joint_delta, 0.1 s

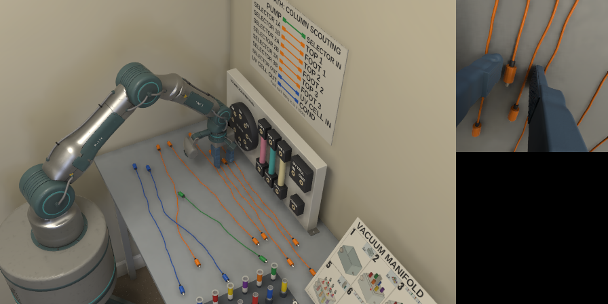R joints -1 51 86 0 43 -81, 661 14 16, 0 0 -100, -99 13 0, 39. Torso joints 161. Base. Camera -201 -1169 1451, 44 58 -69, 79 -61 0

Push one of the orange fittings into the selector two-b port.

R501506498500497499496 B500500500
